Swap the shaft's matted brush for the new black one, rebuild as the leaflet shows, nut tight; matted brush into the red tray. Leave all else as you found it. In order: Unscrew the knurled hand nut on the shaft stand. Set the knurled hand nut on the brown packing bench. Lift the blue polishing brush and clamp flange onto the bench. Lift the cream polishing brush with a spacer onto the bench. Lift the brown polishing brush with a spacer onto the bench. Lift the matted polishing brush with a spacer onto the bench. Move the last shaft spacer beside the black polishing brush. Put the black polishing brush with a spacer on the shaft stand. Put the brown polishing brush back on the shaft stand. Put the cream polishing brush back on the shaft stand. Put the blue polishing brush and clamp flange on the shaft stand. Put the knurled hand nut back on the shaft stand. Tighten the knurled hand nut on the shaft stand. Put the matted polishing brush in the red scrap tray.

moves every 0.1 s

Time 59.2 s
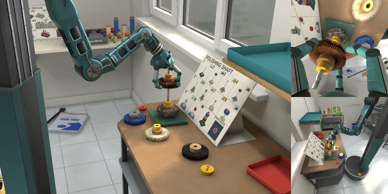C523 R521637603509599513401508512088t500435652i524514649m445532652e447607563

R501458499m528486497
R500459499m528486497
R500459499m528486497
R501459498m528486497
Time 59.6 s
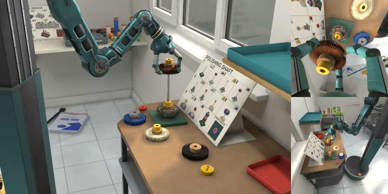C523 R521620602509599513401508512088t500435652i524514649m445532652e453604567

R504462492500501500500m529486497
R509468484500502500500m529486497
R516481470500504500500m528486497
R522495459500505500500m529487497
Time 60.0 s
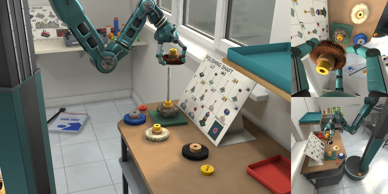C523 R526610593510599513402508516088t500435652i524514649m445532652e460601568

R524511454500505500500m529487497
R522523457500505500500m529487497
R515537467500505500500m529487497
R509547477500505500500m529487497
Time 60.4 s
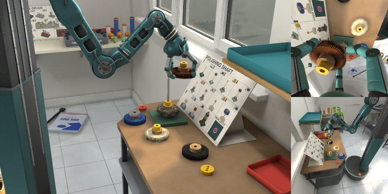C523 R534621577510599512403507523088t500435652i524514649m445532652e460602560

R506553484499504499500m529487497
R505554487499503499500m529487497
R504556487500503499500m529487497
R504556486500504499500m529487497
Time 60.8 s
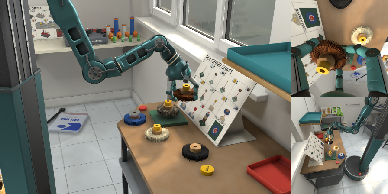C523 R536641572511599511404507527088t500435652i524514649m445532652e452606555

R504556486500504499500m529488497
R504554488500503499500m529488497
R503554490500502499500m529488497
R502552492500502499500m529488497
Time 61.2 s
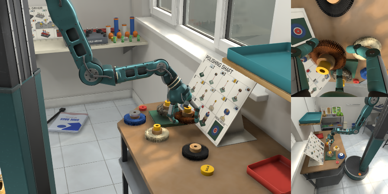C523 R538666566511599511405507532088t500435652i524514649m445532652e450607553

R501545496m529488497
R500535499m529488497
R500524501m529488497
R499516501t499520500m529488497
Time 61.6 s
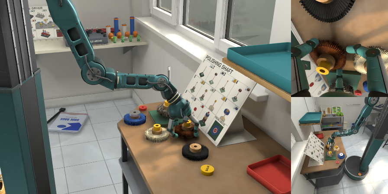C523 R538680566511599511406507533088t500435652i524514649m445532652e452606553

R500511501t499520500m529489497
R500509500t499515501m522491499
R501503500497500503500t500505500m508497500
R501498501493500507500t500499500m499500500
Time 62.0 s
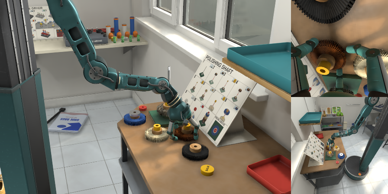C523 R538683565510599509406507533088t500435652i524514649m445532652e454606554

R501497501494500506500t500499500i501501500
Rt500498500i502501500m499501500
Rt500498500i503502500m499501500
R500499500t500496500i508504501m496502500
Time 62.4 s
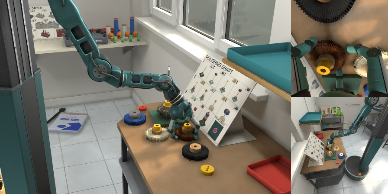C523 R538682566505600504405503532094t500432652i526515649m442533652e457604556

Rt500492500i519511503m490506500
Rt500490500i528516503m487507500
Rt500490500i532519502m488507500
Rt500495500i524514500m494503500
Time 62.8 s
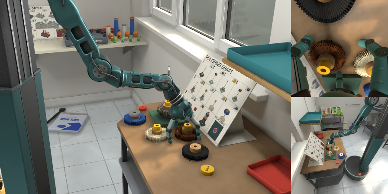C523 R538682566505600504405503532136t500420652i557533653m428542652e458604556

Rt500500501m499500500
R500500501t500504500m503498500
Rt500504500i502501500m504498500
Rm504498500
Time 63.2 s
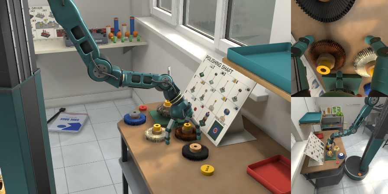C523 R538682566505600504405503532138t500424652i566538652m431540652e458604556

Rm503498500
hold
R500496500
R499490500
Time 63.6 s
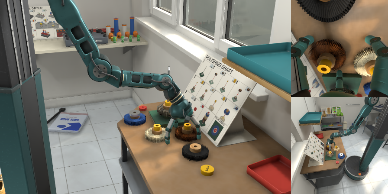C523 R538682566505600504405503532136t500424652i566538652m434538652e457604556

R498479502
R496466505500499500500
R490462516501497499500
R481466529502494499500
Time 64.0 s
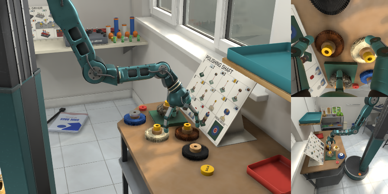C523 R535668570506600505405504530136t500424652i566538652m434538652e453606555

R474475541503492498500
R471482545503491498500
R471489546503491498500
R473494544503492498500
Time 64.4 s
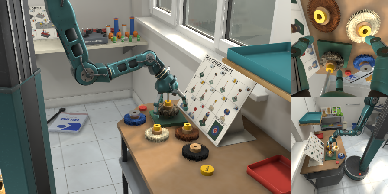C523 R524661589509599510402507518136t500424652i566538652m434538652e443609557

R477498536503493498500
R484500524503495499500
R492500513
R497500505
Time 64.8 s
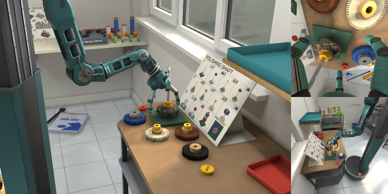C523 R518661598510599513401508513136t500424652i566538652m434538652e439609557

hold
hold
hold
R502504502
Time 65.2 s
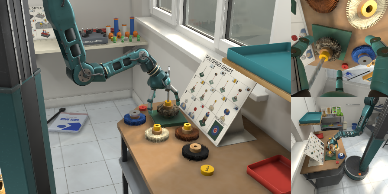C523 R518661598510599513401508513136t500424652i566538652m434538652e439609557

R503508505
R505515508
R507519510
R506521509
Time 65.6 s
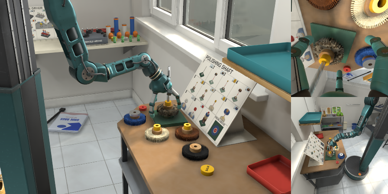C523 R520667601509599513401508513136t500424652i566538652m434538652e442609559

R504519506
R502515503
R501510501
R500505500
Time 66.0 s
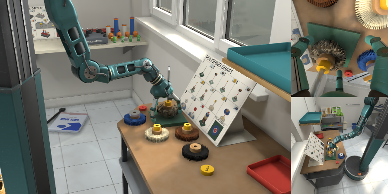C523 R521673603509599513401508513136t500424652i566538652m434538652e444608561

hold
hold
Rt500502500i498499500m503498500
Rt500508500i493496500m508496500
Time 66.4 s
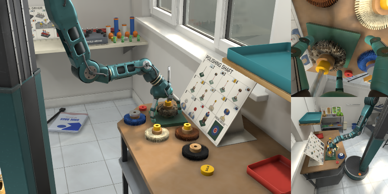C523 R521673603510599513401508513133t500425652i565537652m435537652e444608561

Rt500511500i490494500m511494500
Rt500510500i490494500m511494500
Rt500507500i490494500m511494500
Rt500493500i490494500m500500501
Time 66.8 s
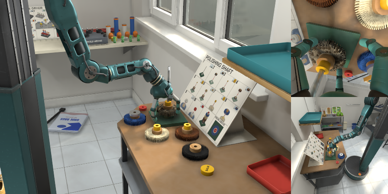C523 R521673603510599513401508513112t500434652i553530652m444532652e444608561

Ri490494500m499500500
Ri490494500
Rt500507500i497498500m506496500
Rt500517501i490494499m516491500
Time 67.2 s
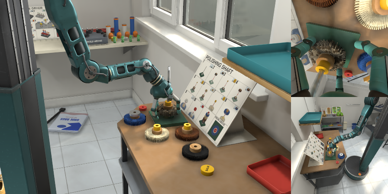C523 R521673603510599513401508513106t500431652i544525652m444532652e444608561

Rt500523500i484491497m524486499
Rt500520500i483490496m525486498
Rt500522499i486492496m527484497
Ri493496498
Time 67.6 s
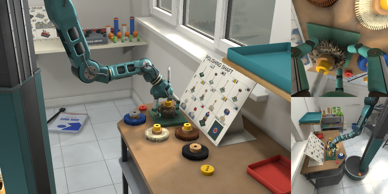C523 R521673603510599513401508513089t500435652i526515648m445532652e444608561

Ri497498500
hold
hold
R500495500
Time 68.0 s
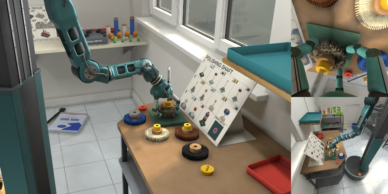C523 R521673603509599513401508513087t500435652i524514649m445532652e444608561

R500488500
R500478500
R500470500
R500463500m527486497
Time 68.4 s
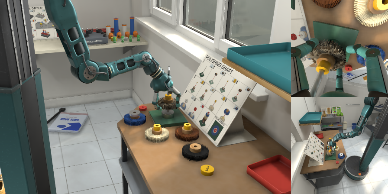C523 R521665603510599513401508513087t500435652i524514649m445532652e443608561

R500461500m528486497
R500460500m528486497
R500460500m528486497
R500459500m528486497
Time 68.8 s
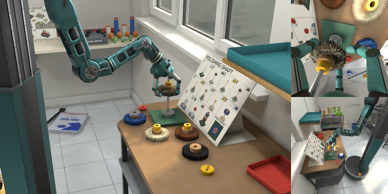C523 R521647603510599513401508513087t500435652i524514649m445532652e444608561

R500460500m528486497
R500460500m528486497
R500460500m528486497
R500460500m528486497
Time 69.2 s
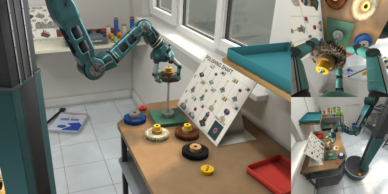C523 R521632603510599513401508513087t500435652i524514649m445532652e449606564

R500460500m528487497
R500460499m528487497
R501461497m528487497
R503468485500503500500m528487497
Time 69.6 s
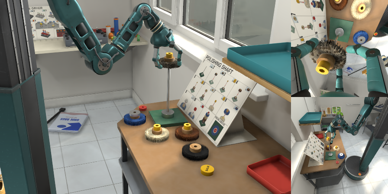C523 R521614602510599513401508513087t500435652i524514649m445532652e456603569

R506478471500506500500m529487497
R508489457500509500500m529487497
R509498449500511500500m529487497
R507507445500513500500m529488497
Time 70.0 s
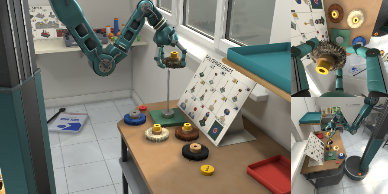C523 R525610584512599512404508527087t500435652i524514649m445532652e459602564

R504514446500514500500m529488497
R500523450499514500500m529488497
R496530455499513500500m529488497
R493536459499513500500m529488497
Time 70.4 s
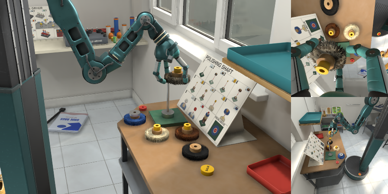C523 R524621563513599509411508545087t500435652i524514649m445532652e452606555

R492539461500513500500m529488497
R492540462500513500500m529488497
R492540462499513500500t499520500m529489497
R491540462499513499500t499520500m529489497
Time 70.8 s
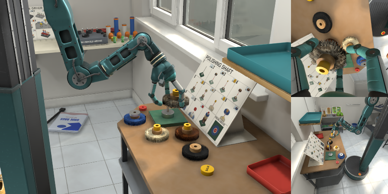C523 R521637547514599507421507561087t500435652i524514649m445532652e441610550

R491540462499513499500t499520500m529489497
R491540462500513499500t499520500m530489497
R492540462500513500500t499520500m530489497
R492539462499513500500t499520500m530489497
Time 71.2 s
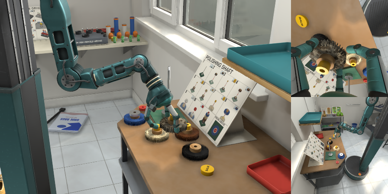C523 R518654531515599504433507574087t500435652i524514649m445532652e433611548

R492540463499513500500t499520500m530489497
R493542468499511499500t499520500m530490497
R495543475499508499500t499520500m530490497
R497539486t499520500m530490497
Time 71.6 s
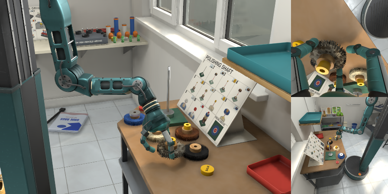C523 R515672519516599502445507583087t500435652i524514649m445532652e431611547

R500532495499502500500t499520500m530490497
R501523500t499520500m530490497
R501515501t499520500m530490497
R500511500t499520500m530490497
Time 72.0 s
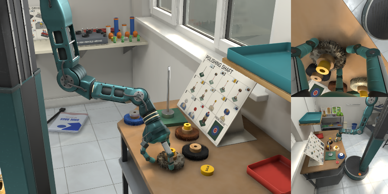C523 R515681518515599501445508583087t500435652i524514649m445532652e433611546

R500508500500500500500t499515500m522491499
R500503500500500505500t500505500m508498500
R501498500499500509500t500499500m499500500
R502497500499500508500t500499500i501501500
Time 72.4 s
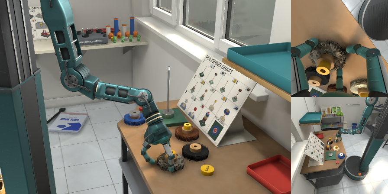C523 R515682518508600500445504583090t500434652i524514649m443533652e437610546

Rt500498500i502501500m499501500
Rt500498500i503502500m499501500
Rt500496500i508504501m496502500
Rt500491500i519511503m491505500
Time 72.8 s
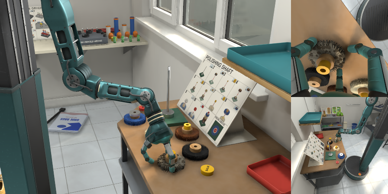C523 R515682518506600500445503583098t500430652i529517649m441534652e439610545

Rt500490500i528516503m488507500
Rt500490500i533519502m488507500
Rt500496501m493504501
Rt500500501i514508500m499501501
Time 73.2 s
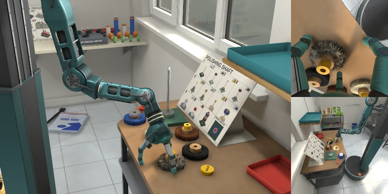C523 R515682518506600500445503583141t500419652i563536653m427542652e439610545

Rt500504501m503498501
Rt500507500i499499500m501499500
R500499500t500514500i493496500m504497500
R500497500i490494500m508495500
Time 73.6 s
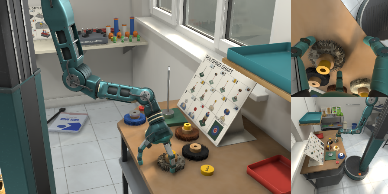C523 R515682518506600500445503583130t500430653i561535653m431540653e439610545

R500494500i490494500m509495500
R500490501t500504500i490494500m509495500
R500486501t500503500i490494500m509495499
R500482500t500504500i490494500m509495500
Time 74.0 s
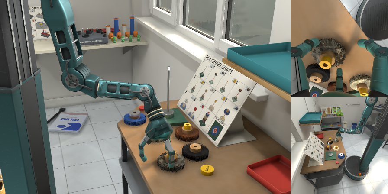C523 R515677519506600500445503583107t500437653i549528653m443533653e438610546

R504479500t500505500i490494500m509495500
R510478500500500502500t500507500i490494500m510494500
R516482501500500503500t500508500i490494500m510494500
R518488501500500503500t500508500i490494500m510494500
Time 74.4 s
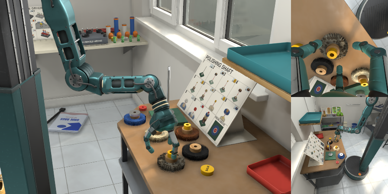C523 R519669519504600500445502583084t500445653i537522653m455526653e441609545

R517494501500500503500t500508500i491495500m510494500
R515496501500500503500t500508500i495497500m510494500
R511497501t500511500i496498500m511494500
R506498500t500512500m505497500
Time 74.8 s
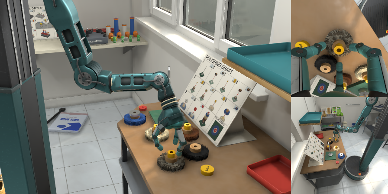C523 R525668519500600500445500583062t500456653i531518653m466520653e449607544

R503500500t500512500m505497500
R501500500t500503499i496498499m505497499
Rt500501500i500500499m501499500
Rt500502500i501500500m501499500
